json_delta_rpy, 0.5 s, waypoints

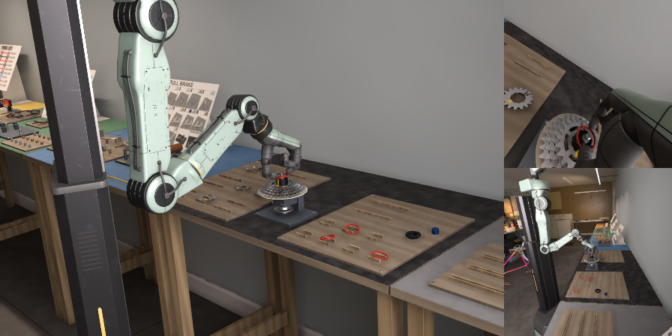R 429 189 115, 1 1 -100, 95 31 2, 19, tips 22 29 129, 23 82 131, 8 53 78, -13 50 70. Base. Camera -66 -1510 691, 22 93 -29, 96 -26 -8

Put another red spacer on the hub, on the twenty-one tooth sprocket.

{"arm": {"position": {"x": 1.6, "y": 0.5, "z": -4.8}, "rotation": {"roll": -0.7, "pitch": -0.1, "yaw": 0.0}, "grip": 0.03, "thumb": {"thumb_x": -0.2, "thumb_y": 1.2, "thumb_z": -0.9}, "index": {"index_x": 0.3, "index_y": -4.5, "index_z": -1.4}, "middle": {"middle_x": 0.0, "middle_y": 0.0, "middle_z": -0.1}, "ring": {"ring_x": 0.0, "ring_y": 0.0, "ring_z": -0.1}}}
